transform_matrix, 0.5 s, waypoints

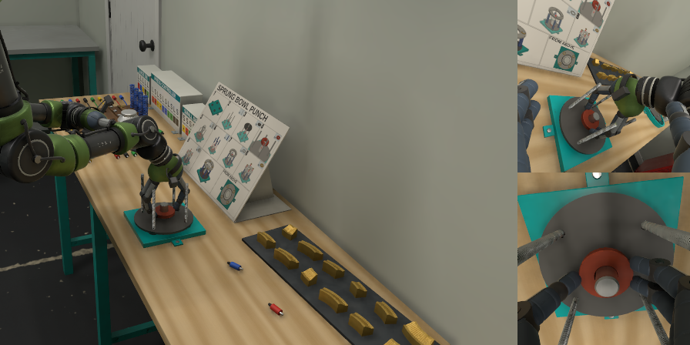R 488 -13 52, 0 0 -100, -100 1 0, 49, tips 0 -32 145, 12 34 146, -12 34 146. L 449 134 197, 69 -69 -24, -41 -64 65, 126, tips 0 75 145, 12 -74 147, -12 -74 147. Base. Camera 50 -1178 783, 47 76 -44, 87 -49 9
right matrix: -0.007 -1.000 -0.003 0.488 -1.000 0.007 0.002 -0.013 -0.002 0.003 -1.000 0.052; gripper: 0.049; thumb: 0.000 -0.032 0.145; index: 0.012 0.034 0.146; middle: -0.012 0.034 0.146
left matrix: 0.596 -0.414 0.688 0.449 0.347 -0.640 -0.685 0.134 0.724 0.648 -0.238 0.197; gripper: 0.126; thumb: 0.000 0.075 0.145; index: 0.012 -0.074 0.147; middle: -0.012 -0.074 0.147
base: 0.000 0.000 0.000

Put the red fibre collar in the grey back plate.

right matrix: -0.006 -1.000 -0.004 0.488 -1.000 0.006 0.001 -0.012 -0.001 0.004 -1.000 0.041; gripper: 0.034; thumb: 0.000 -0.030 0.145; index: 0.012 0.032 0.146; middle: -0.012 0.032 0.146
left matrix: 0.596 -0.414 0.688 0.449 0.347 -0.640 -0.685 0.134 0.724 0.647 -0.238 0.197
